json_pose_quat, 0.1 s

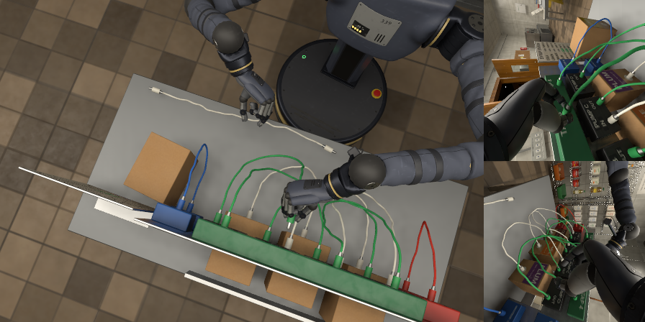R 513 -157 350, 71 13 -69, -19 98 0, 14, tips 16 26 124, 15 67 125, 7 43 74, -10 40 66, -22 39 59. L 686 45 391, 69 13 -71, -17 98 0, 4, tips 15 -33 124, 16 -59 125, 7 -45 63, -10 -42 56, -22 -42 51. Base. Camera 759 -31 1345, -13 -10 -99, -49 87 -2
{"right": {"position": [0.513, -0.157, 0.350], "rotation": [0.390, -0.086, 0.916, 0.036], "gripper": 0.014, "thumb": [0.016, 0.026, 0.124], "index": [0.015, 0.067, 0.125], "middle": [0.007, 0.043, 0.074], "ring": [-0.010, 0.040, 0.066], "little": [-0.022, 0.039, 0.059]}, "left": {"position": [0.686, 0.045, 0.391], "rotation": [0.379, -0.080, 0.921, 0.035], "gripper": 0.004, "thumb": [0.015, -0.033, 0.124], "index": [0.016, -0.059, 0.125], "middle": [0.007, -0.045, 0.063], "ring": [-0.010, -0.042, 0.056], "little": [-0.022, -0.042, 0.051]}, "base": [0.000, 0.000, 0.000]}

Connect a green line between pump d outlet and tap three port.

{"right": {"index": [0.016, 0.068, 0.125], "middle": [0.007, 0.044, 0.074], "little": [-0.021, 0.040, 0.059]}, "left": {"position": [0.707, 0.049, 0.375], "rotation": [0.381, -0.080, 0.920, 0.035], "gripper": 0.000, "thumb": [0.019, -0.061, 0.112], "index": [0.021, -0.033, 0.113], "little": [-0.021, -0.041, 0.052]}}
